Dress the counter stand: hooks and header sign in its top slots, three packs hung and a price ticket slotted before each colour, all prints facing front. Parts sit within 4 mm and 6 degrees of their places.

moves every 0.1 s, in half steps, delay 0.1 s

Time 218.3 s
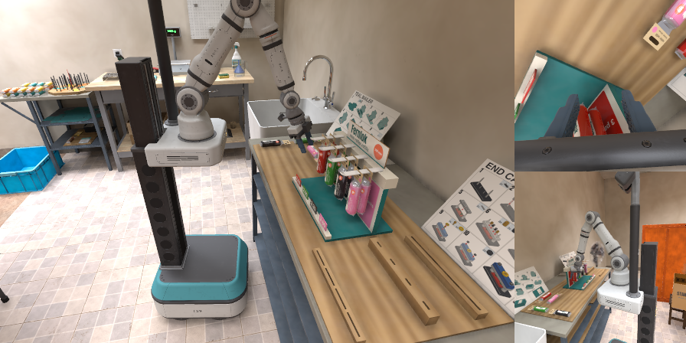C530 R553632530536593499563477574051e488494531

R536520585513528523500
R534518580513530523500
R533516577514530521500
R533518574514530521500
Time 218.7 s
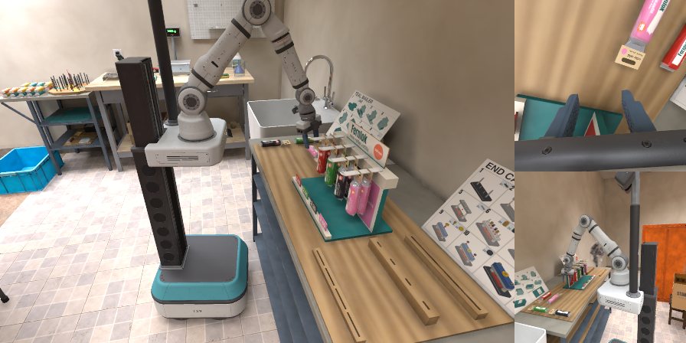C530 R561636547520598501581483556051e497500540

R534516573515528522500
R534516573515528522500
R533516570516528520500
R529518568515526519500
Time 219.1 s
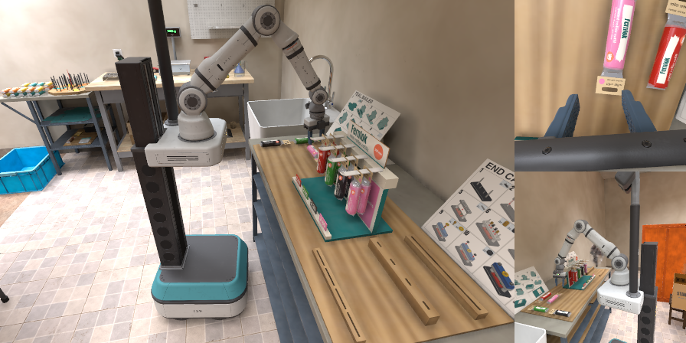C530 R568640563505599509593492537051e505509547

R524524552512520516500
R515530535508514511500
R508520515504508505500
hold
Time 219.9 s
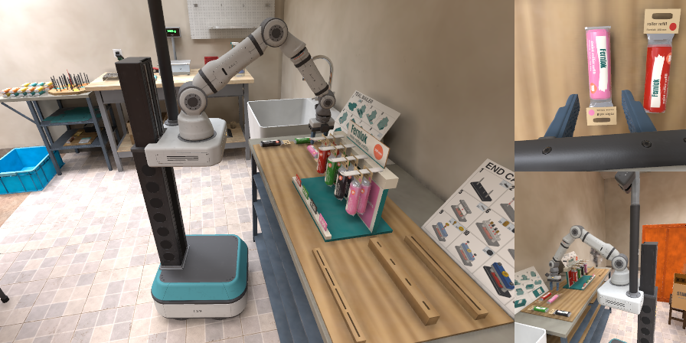C530 R573645573496599517597500523051e512519551

R497546510502506501500
R497564514502506501500
R499572515500506500496
R497564514
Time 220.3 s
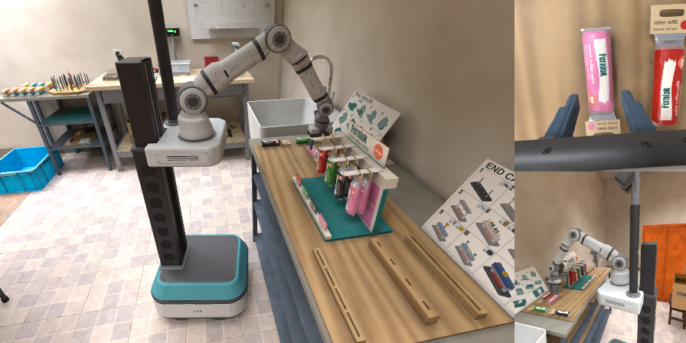C530 R572656575496598517598500519051e516524552

R497550510500500500496
R500530504500500500496
R499512502500500500496
R499500502501500498496
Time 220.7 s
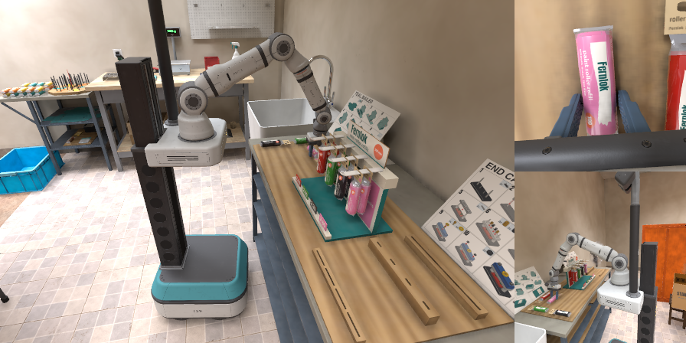C530 R572665577496598517598500518041e520532554

R498498499500500500496
R500500500500500500496
R500500500500500500496
R500500500
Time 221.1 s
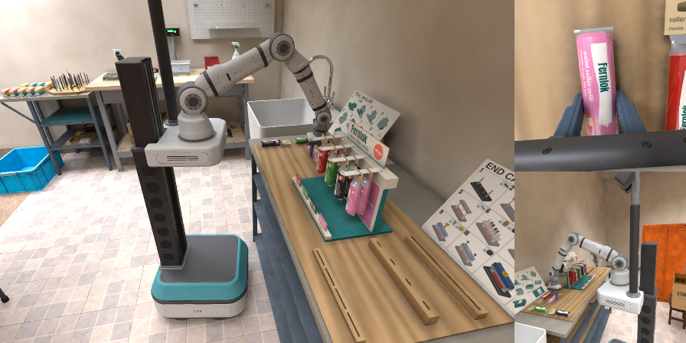C530 R572665577497598517598500518037e520532554

R500500500500500500496
hold
hold
R498476499500500500506
R497452496498500499500
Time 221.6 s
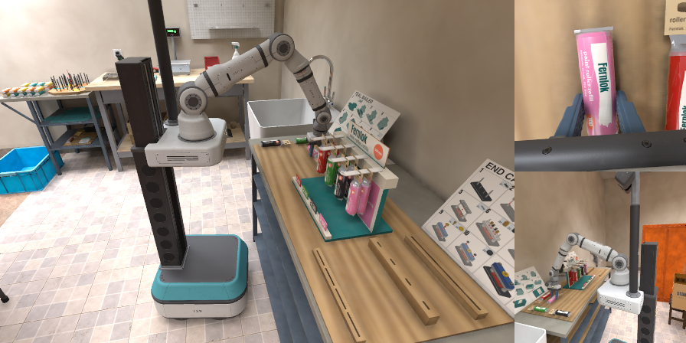C530 R572665577496598517598500518036e520532554

R493428487497496496500
R486418475494490494500
R478416456491484488500
R470424441486480483500
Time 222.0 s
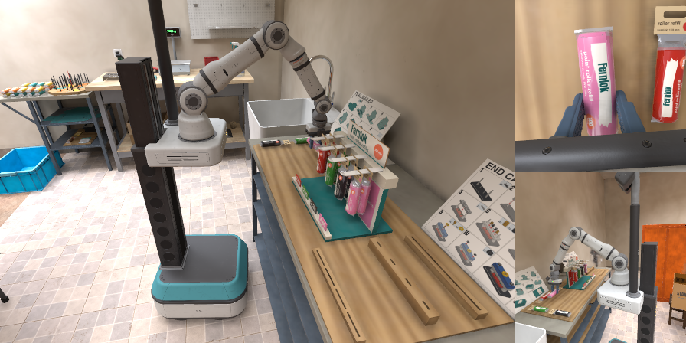C530 R570650573500599514597497523036e514521553

R465432429485476481500
R464436424484474480500
R462438423485474478500
R461438425485474478500
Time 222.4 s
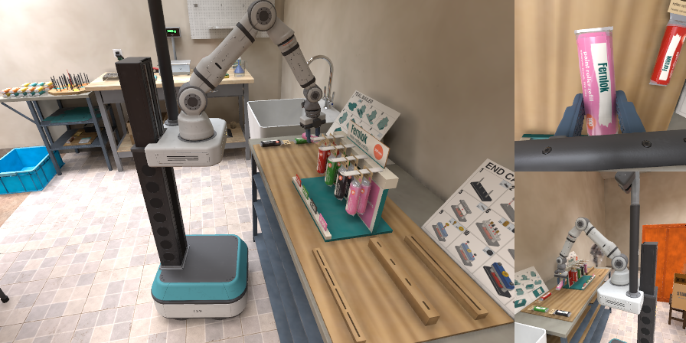C530 R563635558513599505590487541036e501505547

R462438423485474478500
R464436424486474476500
R462434423486476476500
R460434422486478475500
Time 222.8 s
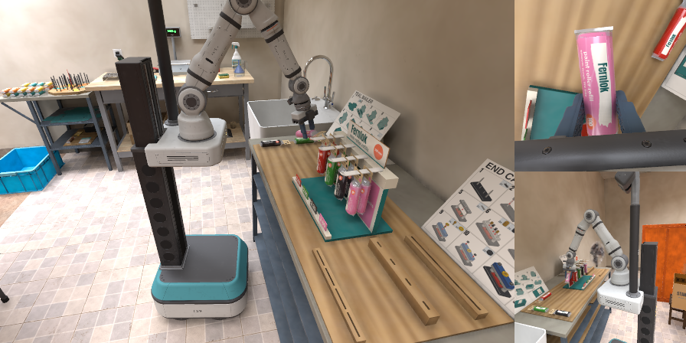C530 R555622542529596499578477559036e485492539

R463434421486478475500
R467438418486478475500
R470446413485480474500
R475456407485480474500
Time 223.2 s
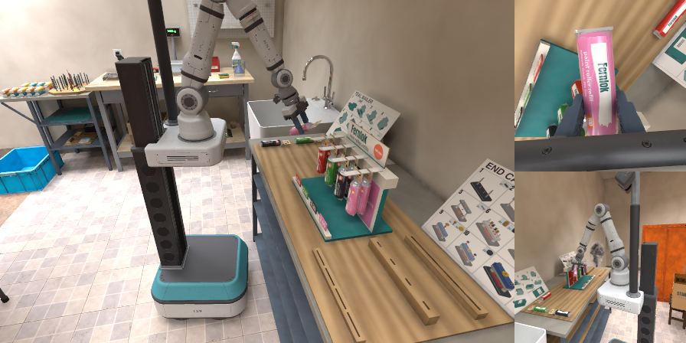C530 R547609525547588496562470573036e466482533

R483472400484480475500
R491486395484478475500
R499500393484478475500
R503510393486478476500
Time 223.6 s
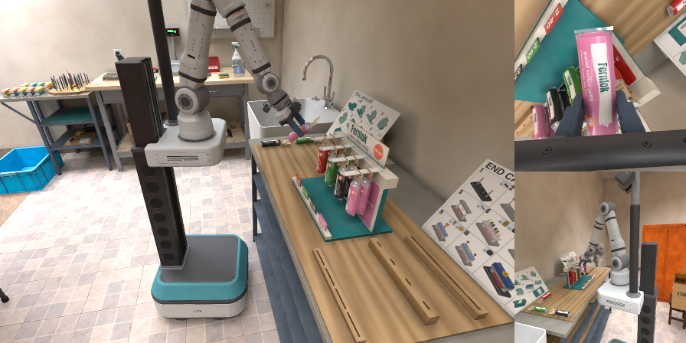C530 R543604505564577495543469585036e458480526

R505514394486478476500
R505516394486478475500
R505516398487480473500
R505516403488480471500
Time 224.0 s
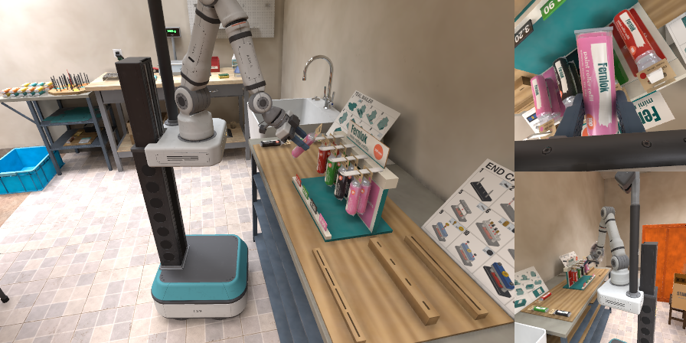C530 R544607482577564500523472593036e465485510

R510520405487480470500
R512524406487480470500
R514532410487482470500
R518538412487484470500
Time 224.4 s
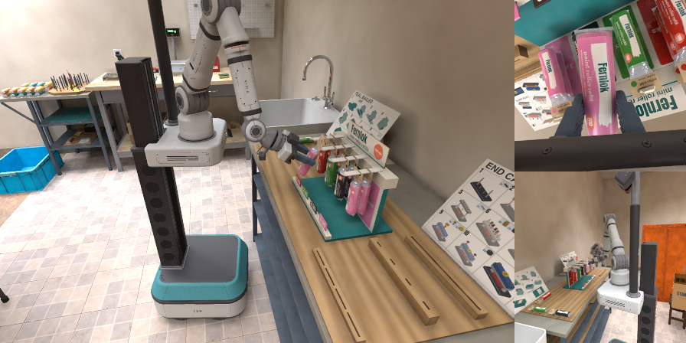C530 R546612462588547507503479598036e471496488

R523546415487484470500
R527550417484484471500
R532552424484486471500
R535548435483488473500
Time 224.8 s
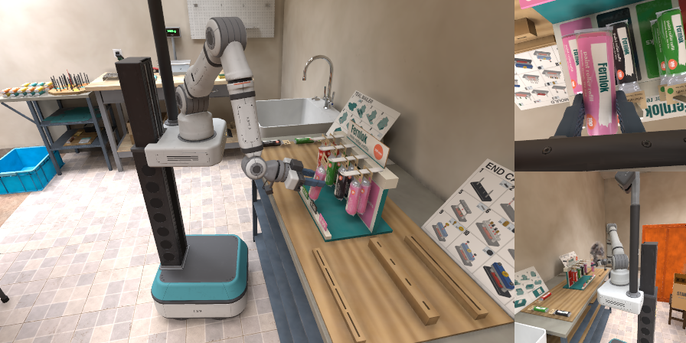C530 R551622444595528515487491599036e476516467

R542534459488494480500
R543520483494498490500
R528506499497500496500
R511502501
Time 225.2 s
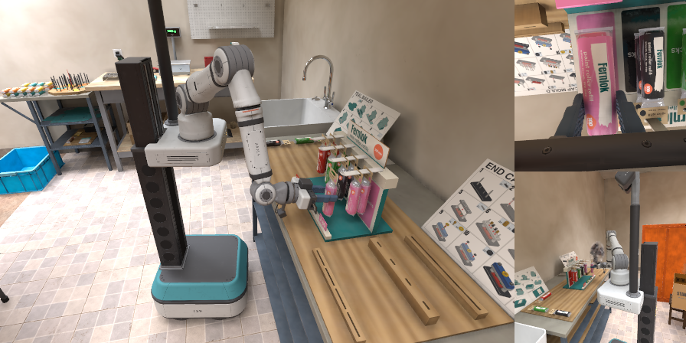C530 R559629437597517518482500598036e481532458

hold
hold
R508500502
R516500504
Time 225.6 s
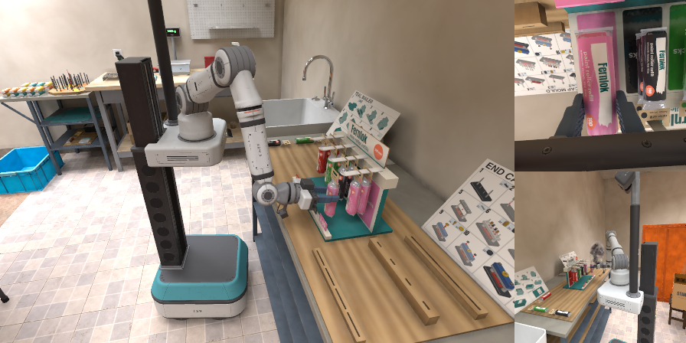C530 R560629437597517518482500598036e482533458

R520500504
R522500505
R520502504
R519506503
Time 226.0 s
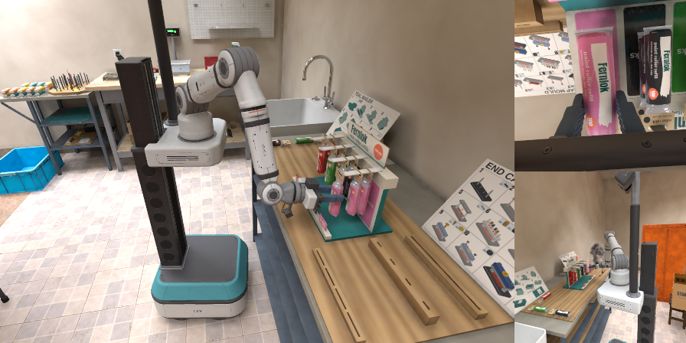C530 R564629438597517518482500598036e484534460

R517506502
R516506504
R520504506
R520500504
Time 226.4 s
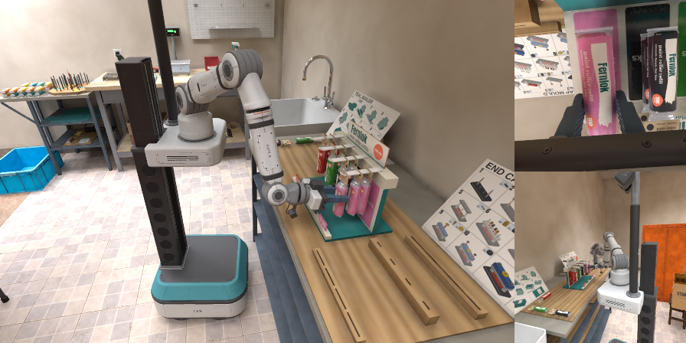C530 R568630439597517518482500598036e487535460

R514500503
R506500501
hold
R500500500
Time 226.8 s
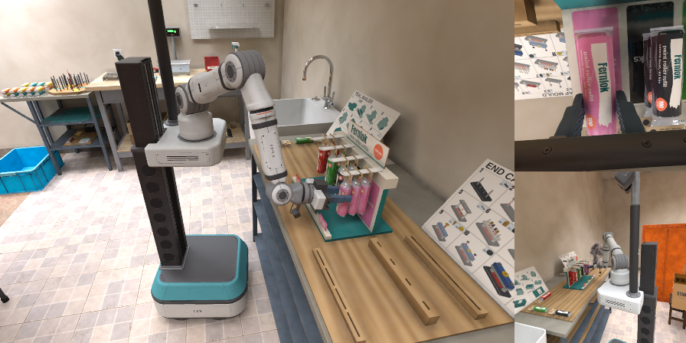C530 R570630439597517518482500598036e488536461

hold
hold
R500498500500500500518
hold
hold
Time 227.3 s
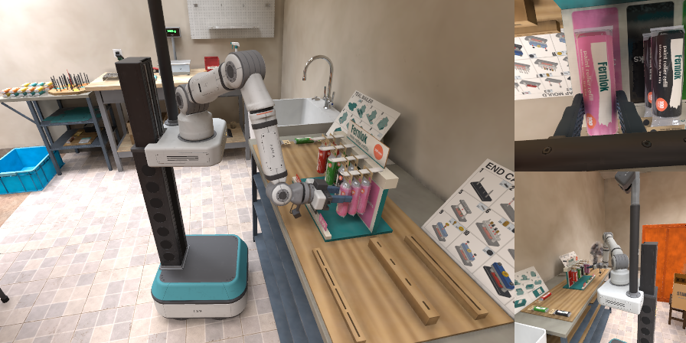C530 R570630439597517518482500598042e489536461

hold
hold
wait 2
R475498496
R448498495501500503497
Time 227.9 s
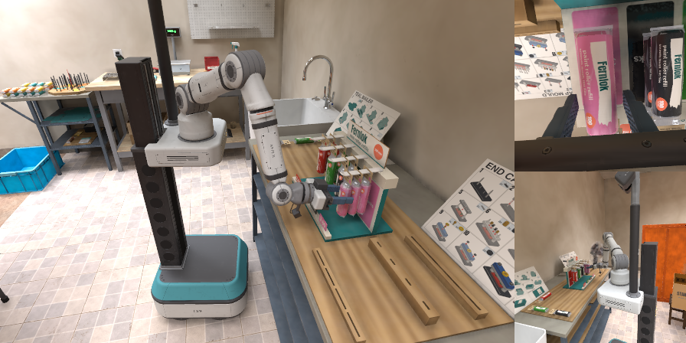C530 R570630439597517518482500598054e489536461

R428498511503504511500
R424500536507508520500
R437504562508512527500
R455510580509512534500
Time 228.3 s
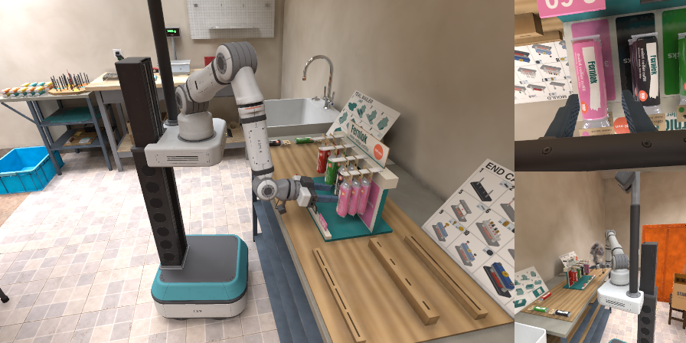C530 R557630442596524515485496599051e482529461

R464514592507510538500
R463512598504510539500
R459512601504508539500
R460512603501504539500
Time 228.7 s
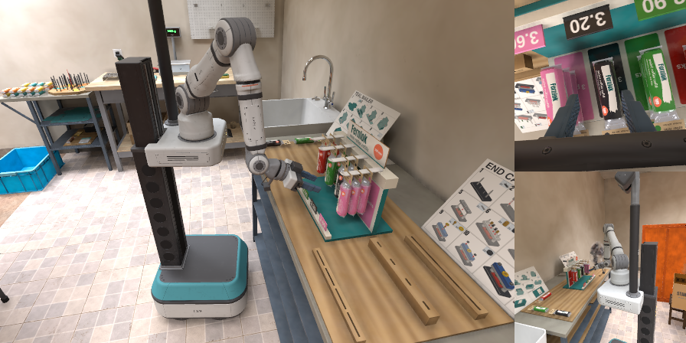C530 R549632460588547509496489599051e482515473

R463512607500500538500
R464512610497496539500
R468512610496494537500
R474510611493490535500
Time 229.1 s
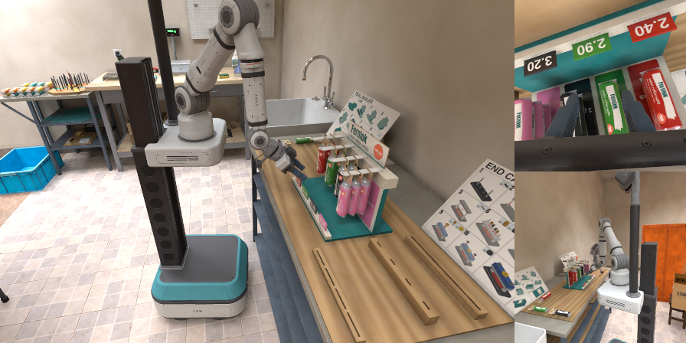C530 R541635483572569508501488599051e484503490

R479508611492486532500
R482508613490484531500
R485508612489484528500
R487508613489482528500
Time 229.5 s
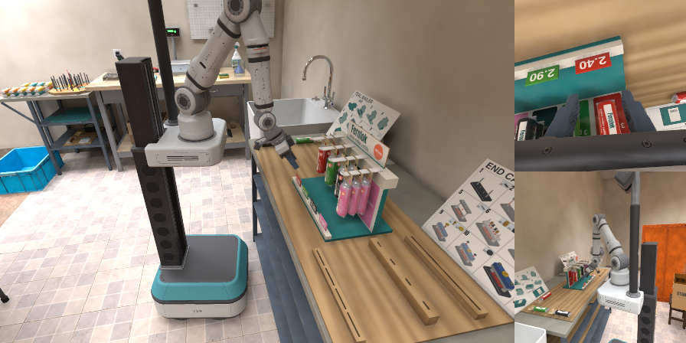C530 R536637506552585508495494600051e487496510

R485506612488482526500
R486506611488482526500
R488506611489482524500
R489506610489482521500
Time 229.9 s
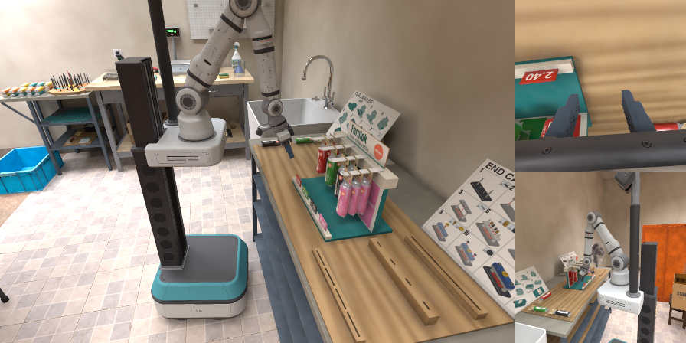C530 R533638530534594506483500598051e488493529

R486508611489484521500
R486508611489486521500
R485508612491488520500
R485508612493490521500
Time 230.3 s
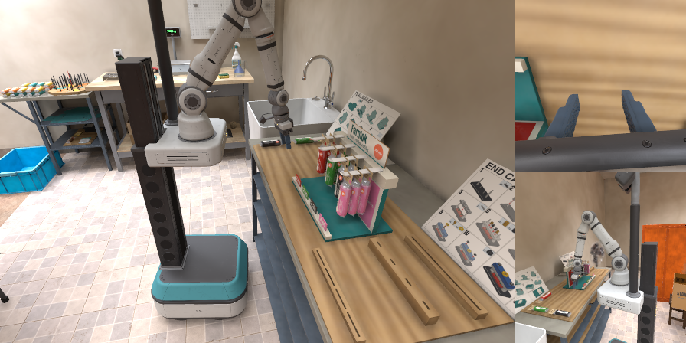C530 R531639553518598500471505596051e488494546

R488506611494494520500
R489506612494496520500
R488504611496496520500
R488504611498498521500
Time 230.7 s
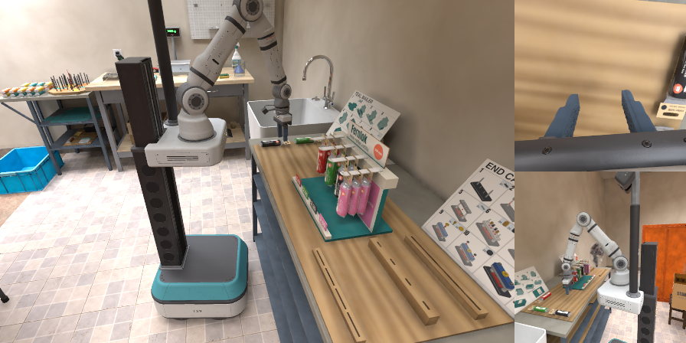C530 R529641577503600495465506594051e489499562

R489504610499500520500
R489508605500502521500
R491518579500502516500
R496526550501502510500
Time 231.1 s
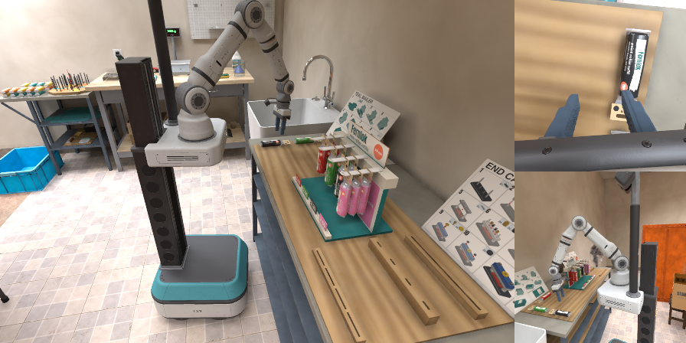C530 R526642601488599493464502593051e490506575

R499520522
hold
R500500500502500501500
hold
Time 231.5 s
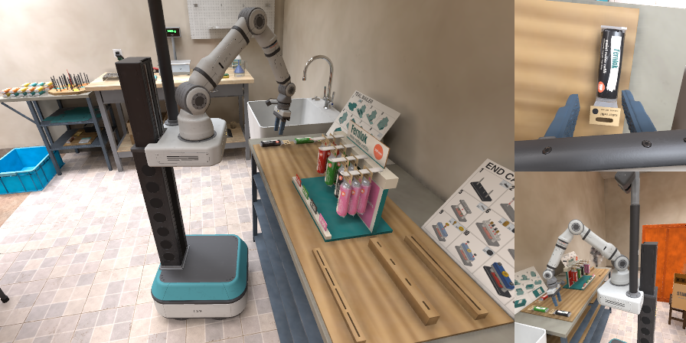C530 R525645607484598494465500594051e492511580

hold
R496510503500506500500
R491524504500514500500
R486540509500520500500
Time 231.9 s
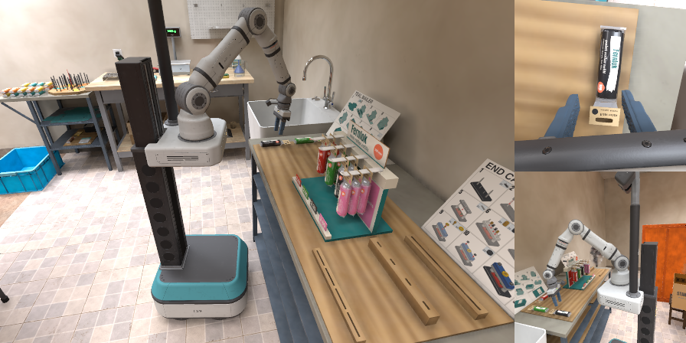C530 R525646608483598494466500594051e493511580

R483550511500524500500
R482556508500518500500
R485558503500510500496
R491552500
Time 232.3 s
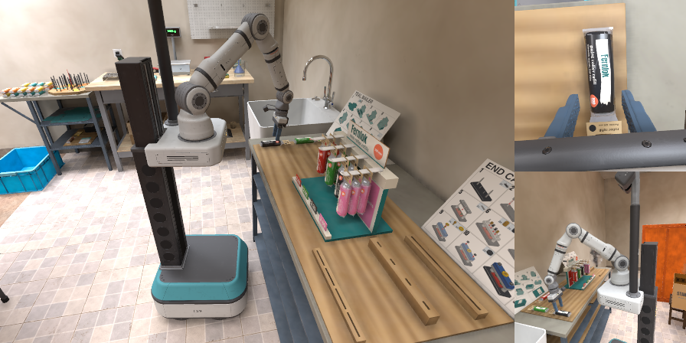C530 R522656609482598497480500598051e496517584

R494540499
R496522500500500500496
R497510501
R500502500501500498496
